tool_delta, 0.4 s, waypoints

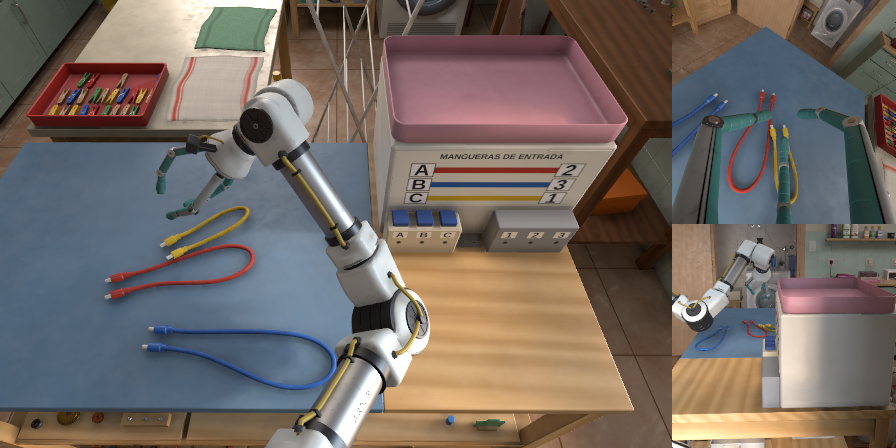R -299 576 493, -75 65 -8, -8 4 100, 46, tips 0 -27 200, 26 15 200, -26 15 200. Camera 771, 0 79 61, 100 0 0

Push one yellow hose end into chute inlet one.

R483518535515497484489t500500500i496498500m504498500
